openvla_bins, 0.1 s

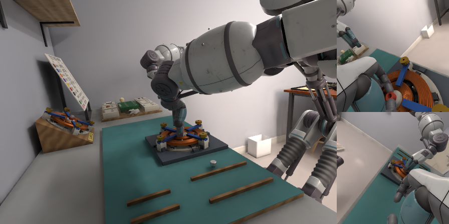R -26 -56 1000, 10 97 24, 33 20 -92, 17, tips 24 32 133, 25 84 135, 9 54 92. L 47 82 714, 10 95 28, -4 29 -96, 5, tips 23 -39 131, 27 -73 134, 9 -55 79. Base. Camera 313, -9 -97 -25

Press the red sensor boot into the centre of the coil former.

128 128 128 128 128 128 36 128 128 128 128 128 128 128 128 128 128 125 127 128 128 128 0 128 128 128 128 128 128 128 128 128 128 128 128
